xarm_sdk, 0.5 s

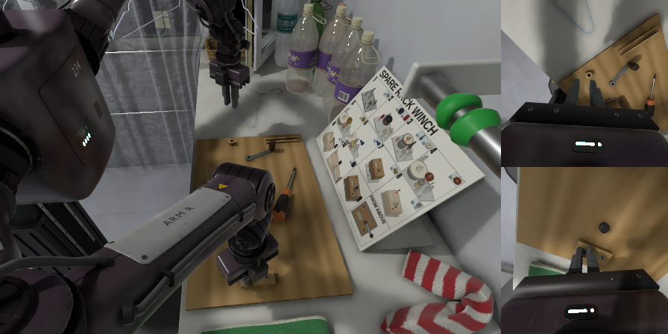R 428 -222 43, 0 -1 -100, 88 48 0, 8. L 415 271 155, 0 0 -100, 76 -65 0, 19. Base. Camera 411 -460 626, 6 69 -72, 100 -9 0
right.set_servo_cartesian([427.7, -221.8, 42.8, 180.0, 0.3, 118.6])
right.set_gripper_position(61)
left.set_servo_cartesian([415.1, 270.5, 155.4, 179.9, 0.1, 49.8])
left.set_gripper_position(144)
base.move(0.0, 0.0, 0.0)

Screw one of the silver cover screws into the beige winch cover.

right.set_servo_cartesian([421.3, -207.1, 92.9, 179.8, 0.3, 121.1])
right.set_gripper_position(0)
left.set_servo_cartesian([415.0, 270.6, 155.6, 179.9, 0.1, 49.8])
